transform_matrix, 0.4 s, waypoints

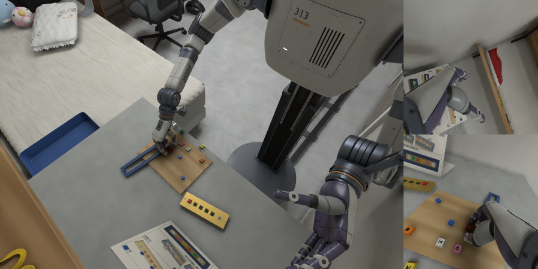R 429 -288 803, 2 40 -92, 100 -4 0, 15, tips 15 26 124, 15 68 125, 7 43 74, -10 41 66, -21 39 60. L 525 191 1257, 79 -59 14, -61 -75 26, 96, tips 15 12 123, 21 -106 124, 4 -106 125, -13 -107 122, -28 -104 102. Base. Camera 652 135 1642, -37 -38 -85, -68 73 -3
right matrix: 0.033 0.999 0.017 0.429 0.915 -0.038 0.402 -0.288 0.403 0.003 -0.915 0.803; gripper: 0.015; thumb: 0.015 0.026 0.124; index: 0.015 0.068 0.125; middle: 0.007 0.043 0.074; ring: -0.010 0.041 0.066; little: -0.021 0.039 0.060
left matrix: 0.051 -0.607 0.793 0.525 0.294 -0.750 -0.593 0.191 0.954 0.264 0.141 1.257; gripper: 0.096; thumb: 0.015 0.012 0.123; index: 0.021 -0.106 0.124; middle: 0.004 -0.106 0.125; ring: -0.013 -0.107 0.122; little: -0.028 -0.104 0.102
base: 0.000 0.000 0.000

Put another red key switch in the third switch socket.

right matrix: 0.033 0.999 0.018 0.429 0.915 -0.038 0.402 -0.289 0.403 0.003 -0.915 0.803; gripper: 0.004; thumb: 0.015 0.033 0.124; index: 0.016 0.061 0.125; ring: -0.010 0.041 0.065
left matrix: 0.050 -0.607 0.793 0.525 0.294 -0.750 -0.592 0.191 0.954 0.263 0.141 1.257
